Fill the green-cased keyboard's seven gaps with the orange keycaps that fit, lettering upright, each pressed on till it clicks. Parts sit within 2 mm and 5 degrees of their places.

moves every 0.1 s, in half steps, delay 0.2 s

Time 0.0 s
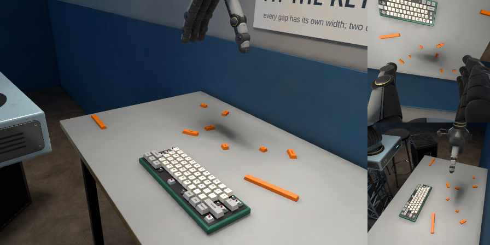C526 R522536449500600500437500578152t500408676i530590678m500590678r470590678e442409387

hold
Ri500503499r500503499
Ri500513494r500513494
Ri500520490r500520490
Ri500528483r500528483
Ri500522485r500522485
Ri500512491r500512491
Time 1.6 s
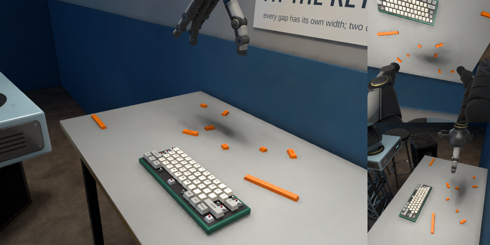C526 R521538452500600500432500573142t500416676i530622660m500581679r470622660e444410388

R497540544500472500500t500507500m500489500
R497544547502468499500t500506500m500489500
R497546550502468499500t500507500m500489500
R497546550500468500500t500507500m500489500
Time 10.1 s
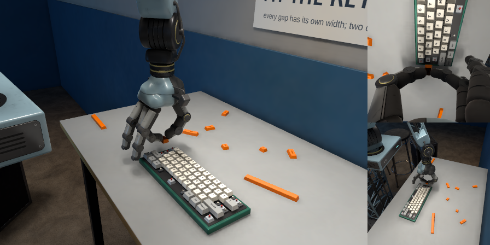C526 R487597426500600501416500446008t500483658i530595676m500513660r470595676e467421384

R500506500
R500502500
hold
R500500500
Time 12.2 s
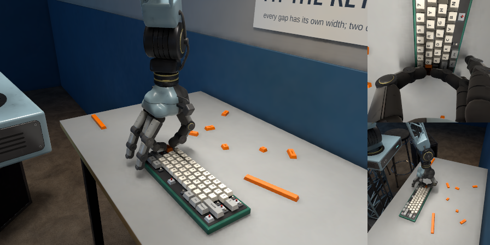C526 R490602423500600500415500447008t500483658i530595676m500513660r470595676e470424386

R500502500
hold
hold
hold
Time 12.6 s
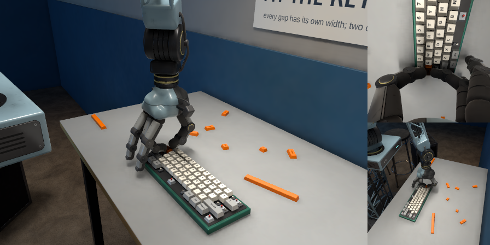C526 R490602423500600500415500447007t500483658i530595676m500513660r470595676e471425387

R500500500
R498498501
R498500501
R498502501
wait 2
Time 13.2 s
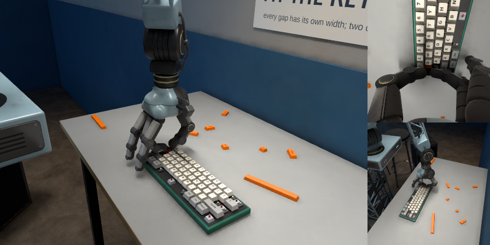C526 R490602423500600500415500447007t500483658i530595676m500513660r470595676e471425387

hold
Rt500502499m500496498
Rt500500501m500499500
R500498500t500499500m500501500
hold
R500496500t500498500i500502499m500502500r500502499
R500494500i500515492m500504500r500515492
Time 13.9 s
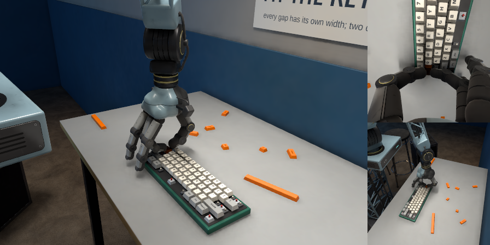C526 R490602423500600500415500447008t500482658i530595676m500513660r470595676e471425387

R500494500t500499500i500517491r500517491
Ri500516490r500516490
Ri500514490r500515489
Ri500512491r500513490
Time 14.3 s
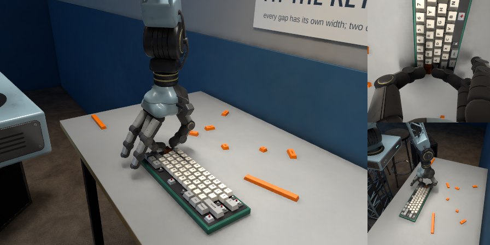C526 R489601423500600500415500447012t500481658i530609669m500516660r470609669e470424387

R500500500t500502500i500511491m500498500r500511492
R498500501t500505500i500506495m500495500
Rm500495500
R498500501t500504500m500495500
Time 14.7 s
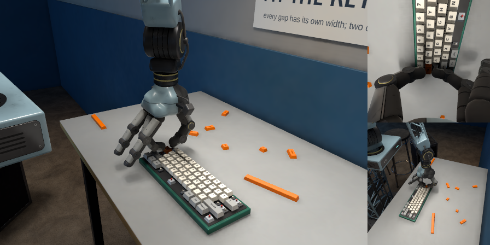C526 R489601423500600500415500447012t500482658i530623659m500516660r470624658e470424386

Rt500504500m500495500
R500504500t500504500m500495500
R500508500t500504500m500496500
R500512500t500501500m500499500
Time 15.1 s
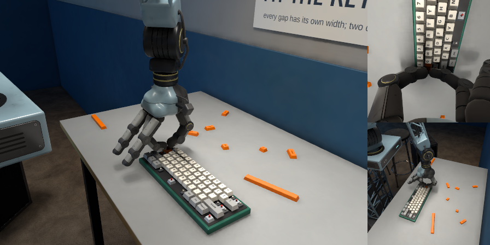C526 R489601424500600500415500447002t500486658i530625657m500511660r470625657e470424387

R500512500t500501499i500498502m500496498r500498502
R500516500498500501500t500505496i500496504m500489494r500496504
R500518500t500510494i500493506m500482490r500493506
Rt500512494i500491507m500480488r500491507
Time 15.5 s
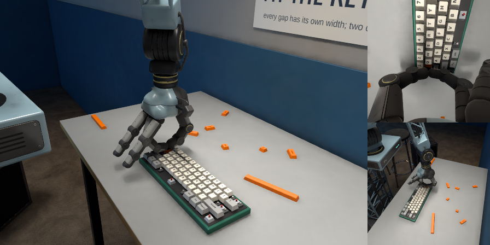C526 R489602424501600500415501447000t500488657i530625657m500509659r470625657e471425388

R497514500i500492506r500492506
Ri500492506r500492506
Ri500492505r500492505
R497510500i500493504r500493504
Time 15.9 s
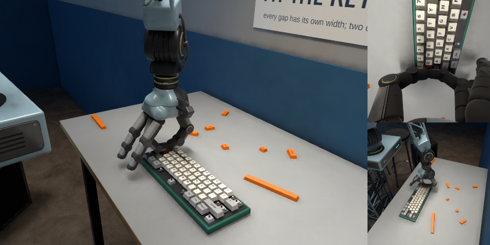C526 R490603424500600500415500447000t500489655i530615665m500506657r470615665e472425389

R499498498t500505498i500500499m500489495r500500499
R503482500500502500500t500496501i500511492m500503500r500511492
R521462502500506500500t500489503i500517488m500513502r500517488
R545450504500510500500t500489503m500514502
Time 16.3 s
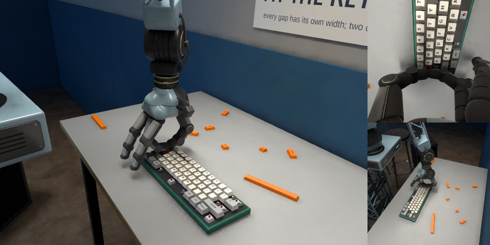C526 R490602424500600499415500447000t500489656i530609669m500506658r470609669e471425388

R575456505501516502500t500492501i500507494r500507494
R596466506501520502500t500496500e517508465
R613478509500524500500e529520479
R620484511500526500500i500504496r500504496e539528486
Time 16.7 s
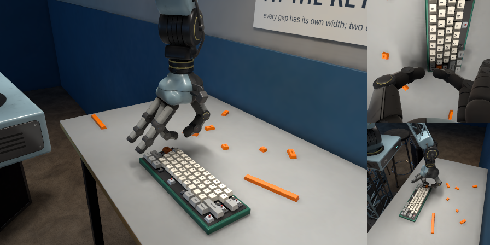C526 R501593425500600500411500455018t500479658i530623659m500520660r470623659e470423379

R624492511500526500500
R625498508500526497500
R623504509500526497500
R624510511499526498500i500504496
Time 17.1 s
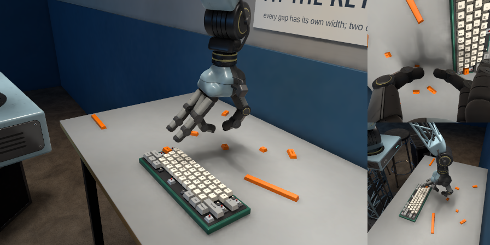C526 R527590427499600500404499473020t500478657i530622660m500521660r470622660e478429375

R624518511499526498500
R620524511500526497500r500504496
R608530508500524497500
R592534507500520497500
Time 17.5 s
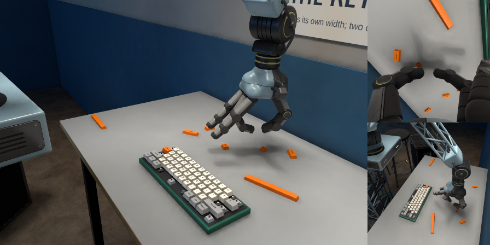C526 R553593429499600499400499492020t500478658i530622659m500521660r470622659e490440376

R566540506500514497500
R544540503500510497500
R521534502
R508526501
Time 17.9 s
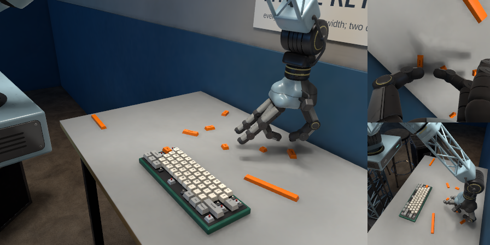C526 R571600430499600500400499506020t500478658i530622659m500521660r470622659e501453379

R501516502
R500508500
hold
hold
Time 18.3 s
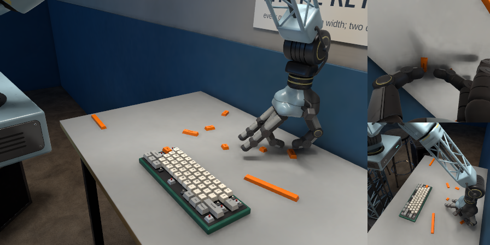C526 R573605430499600500400499507020t500478658i530622660m500521660r470622659e504458380

hold
R505500496
R512500493499502498500
R514500492
R509498496
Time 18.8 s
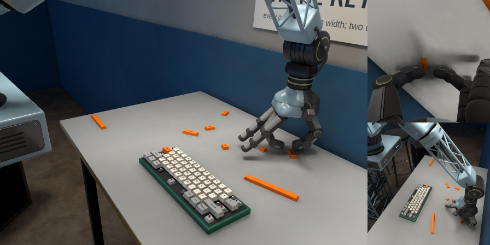C526 R573605430500600500400500507020t500478658i530622659m500521660r470622659e504458380

R505498496
hold
hold
R500500500
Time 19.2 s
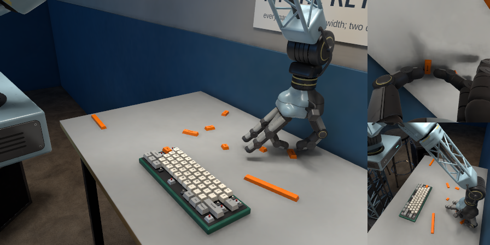C526 R576605429500600499400500508020t500478658i530622659m500521660r470622659e504459380

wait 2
R500508500
R501518502501500502500
R501522502
R500520500
R497514500
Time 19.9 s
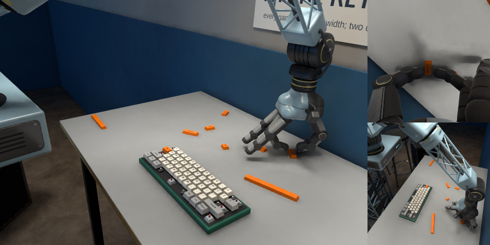C526 R576606429500600499400500508020t500478658i530622659m500521660r470622659e505460380

R498510501
R500506500
hold
hold
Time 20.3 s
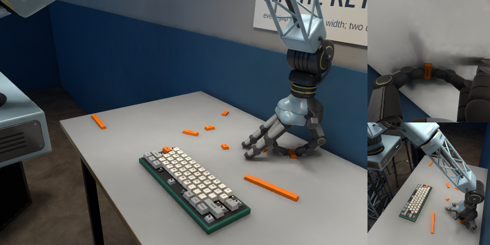C526 R576610429500600500400500508020t500478657i530622660m500521660r470622659e507462380

R500496500t500503501i500503497m500497501r500503497
R500488500t500504501m500496501
Rt500504500m500495500
Rt500504500m500495500r500503497
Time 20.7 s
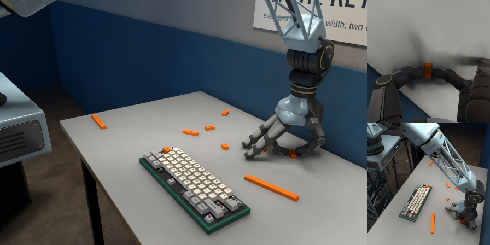C526 R576610429500600500400500508017t500479658i530622660m500519660r470622660e506462380

Rt500504500m500495500
Rm500495500
Rt500501500m500498500
Rt500501499i500503497m500497498r500503497
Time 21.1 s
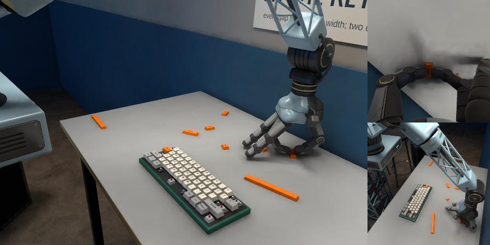C526 R576609429500600500400500508008t500483658i530621660m500514661r470621661e506462380

Rt500502497i500499500m500494496r500500499
Rt500503497i500495504m500493495r500495504
R499498498t500505497i500493505m500492496r500493505
R498484497i500494504r500494504
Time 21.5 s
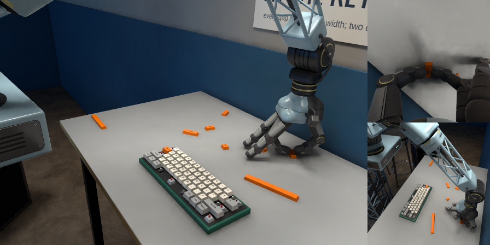C526 R576609429500600500400500508008t500482658i530618663m500514660r470618663e506462380

R492470493500498500500i500496503r500496502
R479462478502492499500
R464460462500488500500
R449460443500484500500i500501499r500504497
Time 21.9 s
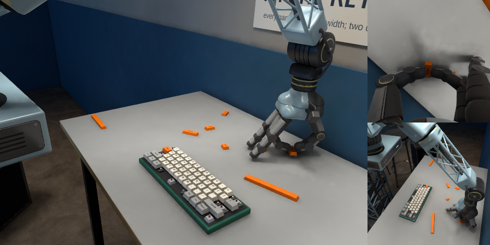C526 R575605428500600500400500506008t500482658i530607671m500514660r470605672e505459379

R437464434500480500500
R426468423500478500500
R421472416500476503500i500497502
R419478416500474503500i500496503
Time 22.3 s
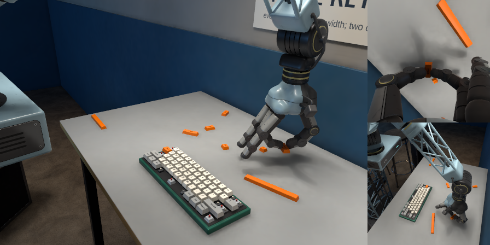C526 R563597415501600500400501493008t500482658i530608670m500514660r470602674e497448370

R419484413500474500500
R417488414500474500500i500499500
R419490413500476503500i500503498r500506496
R419496413500476503500
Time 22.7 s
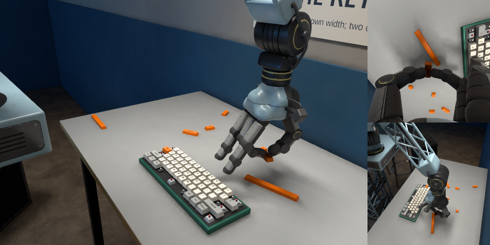C526 R546593397501600500403501474008t500482658i530605672m500514660r470602674e485436358

R420502415500474503500
R425508421500476503500
R436516433498480501500
R451522449498486501500
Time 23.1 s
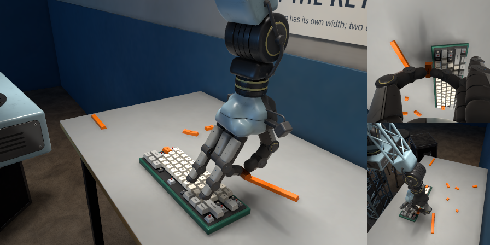C526 R528592379501600500410501457008t500482658i530606672m500514660r470603673e473428346

R464526464500490503500e498510470
R480526480501494502500e509516471
R493524490500498500500e513516481
R499514498e511512487
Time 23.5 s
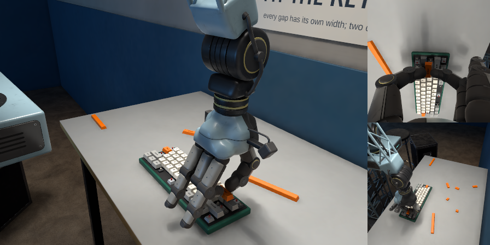C526 R519597369500600500415500448008t500483658i530606672m500514661r470603673e469427339

R500508500e506510488
Re501504492
R500500500
hold
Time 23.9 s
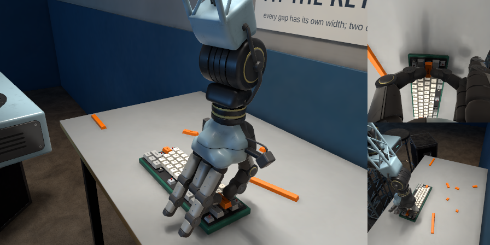C526 R518600368500600500415500447008t500483658i530606672m500514661r470603673e471430336

hold
R500502500
R501504502e505508489
R501508502e507512482
R500510500e508514484
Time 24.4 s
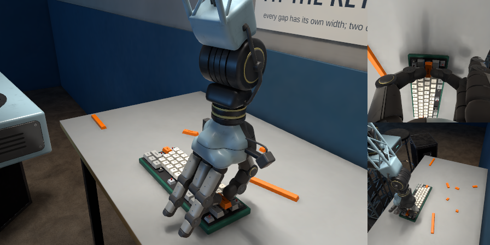C526 R518600368500600500415500448008t500483658i530606672m500514661r470603673e471430335

R499510498e508512484
R498506501e505510484
R500504500e503510483
Re499508486
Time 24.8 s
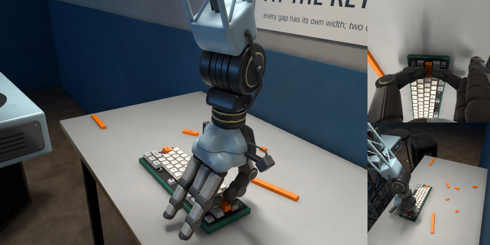C526 R518602368500600500415500448008t500483658i530606672m500514661r470603673e472433332

hold
hold
R500500500t500503498i500501499m500494497r500504498
Rt500501499i500501500m500498499r500501499
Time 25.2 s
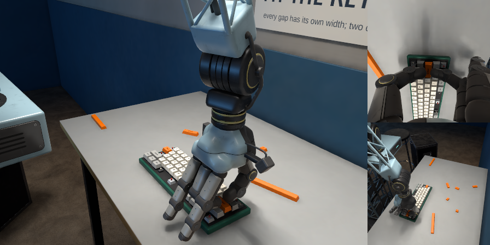C526 R518602368500600500415500448008t500482658i530606672m500514660r470603673e473434329

R500498500t500499500m500501500r500499500
Rr500499501
R500496500t500499500m500502500r500496502
R500494500t500498500i500508495m500503500r500507496
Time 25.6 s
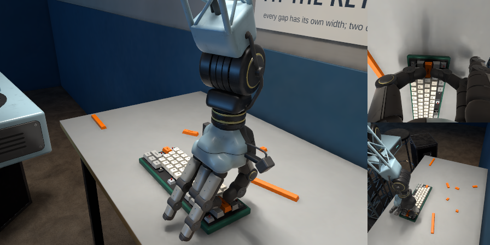C526 R518602368500600500415500448008t500482658i530605672m500514660r470603673e472434329

Rt500499500i500513491r500514490
Ri500512491r500518488
Ri500509493
Ri500507494r500506496
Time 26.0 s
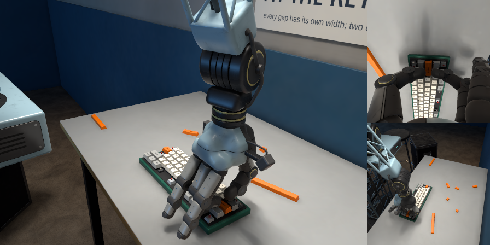C526 R518601368500600500415500448012t500481658i530612667m500516660r470609670e472434329

Rt500502500i500506495m500498500r500508493
R499500498t500505500m500494500
Rt500505500
R499500498t500505500m500494500
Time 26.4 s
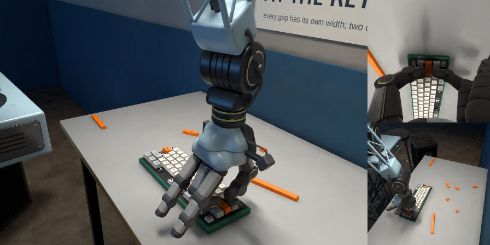C526 R518601368500600500415500448012t500481658i530622659m500517660r470621661e472434329

Rt500504500m500494500
R500504500t500504500
R500508500t500504500
R500512500t500501499m500497498
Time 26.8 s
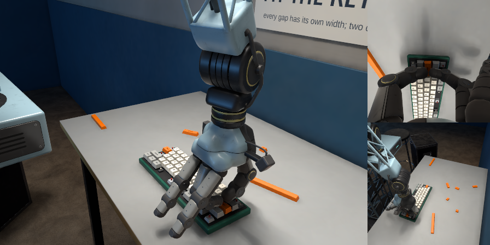C526 R518601368500600500415500448000t500486658i530625657m500509661r470622660e472434329

R500512500t500503498i500498502m500492496r500500499
R498516501t500508495i500495504m500485491r500497502
R498516501t500512492i500491507m500479486r500494505
R498516501i500492506r500494504
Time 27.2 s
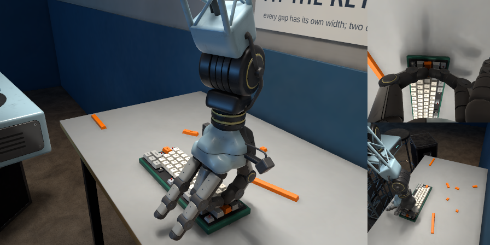C526 R518602368500600500415500448000t500488657i530624657m500507660r470621660e473434329

Rt500511494i500492506m500480488r500495503
Ri500492505r500496503
Ri500492505m500481490
R500510500i500494504r500504497
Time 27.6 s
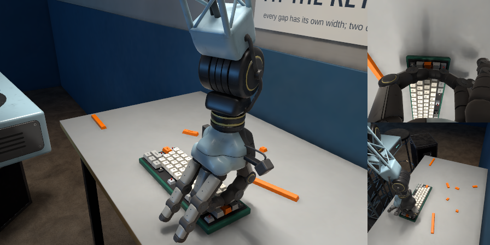C526 R518603368500600500415500448000t500489655i530615665m500506657r470609669e473435329

R500498503t500505498i500501500m500488494r500505496
R500482507t500496501i500511493m500503500r500510493
R503468528500504500500t500489502i500515488m500513502
R505458551500512500500m500514502r500518486
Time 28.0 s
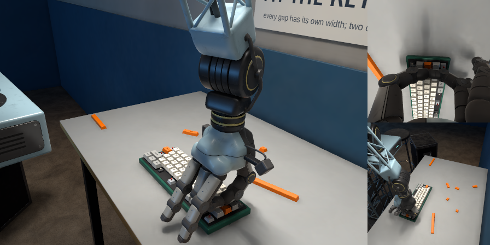C526 R518603368500600500415500448000t500489656i530608669m500506658r470608671e473435329

R511464576498518501500t500492502r500513489
R515472595500520500500i500505496r500509492
R515480608500524500500i500508492
R513482617500526500500i500508493
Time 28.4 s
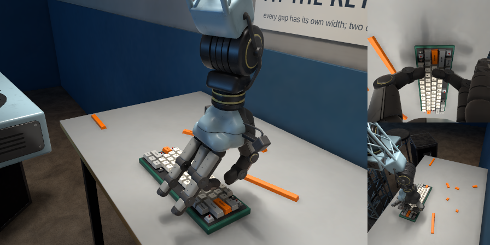C526 R519595378500600500411500454016t500480657i530618663m500519660r470621661e471430335

R516486620500526500500i500505496r500504497
R516492620501526502500i500504496
R516494617503526500500i500501499r500502498
R515496618502526499500
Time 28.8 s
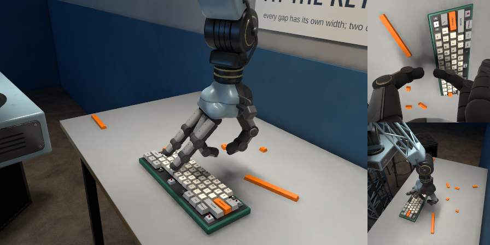C526 R523592402500600499404500472019t500478658i530624658m500520660r470623659e476430351

R514498621500526500500
R516500620500526500500
R517502619502526499500
R515504618502526499500
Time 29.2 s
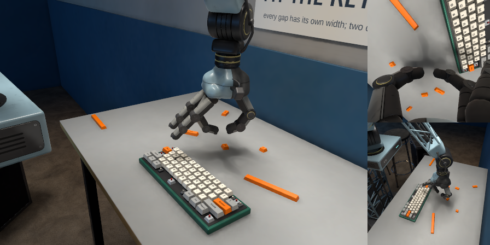C526 R526591428499600500400499491020t500477658i530625656m500520660r470625657e483433368

R515506618500526500500
R516508620500526500500
R516510620500524497500
R515514618500524497500
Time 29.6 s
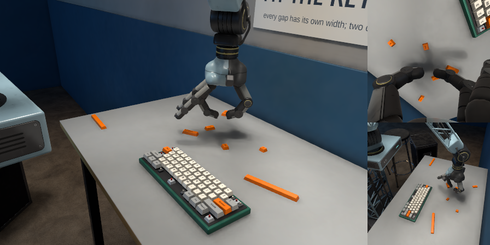C526 R529591453499600500401499512020t500477658i530625657m500520660r470625657e488439385

R515518618502526499500e519548580
R515520615502526499500e518552579
R514524604502524499500
R510528592502520499500
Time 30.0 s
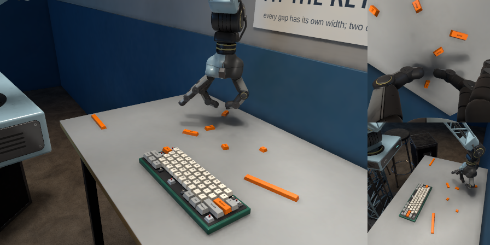C526 R533594479499600499405499530020t500477658i530625657m500520660r470625657e492448403

R508530569500514497500
R507532547500510497500
R504528526502506499500
R503524510
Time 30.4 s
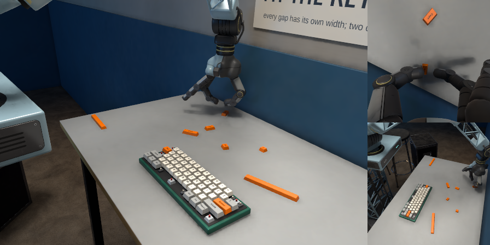C526 R535600498499600499410500545020t500477658i530625657m500520660r470625657e494459418

R501514502
R500506500
hold
hold
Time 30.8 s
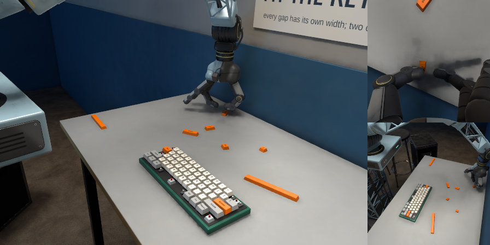C526 R536605502499600500412500547020t500477658i530625657m500520660r470625657e495463422

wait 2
R508500497
R515500494
R517500493
R514498495500502500500
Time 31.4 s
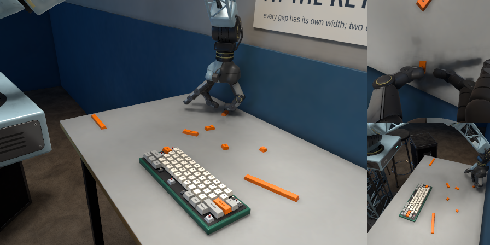C526 R536605502500600500412500547020t500477658i530625657m500520660r470625657e495463422

hold
R504500499
hold
hold
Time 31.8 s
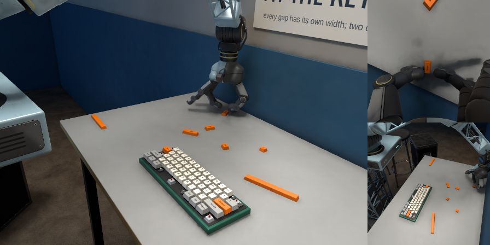C526 R539605501500600500412500548020t500477658i530625657m500520660r470625657e496464421

hold
R500508500500498500500
R500516500
R502522499
R499520498
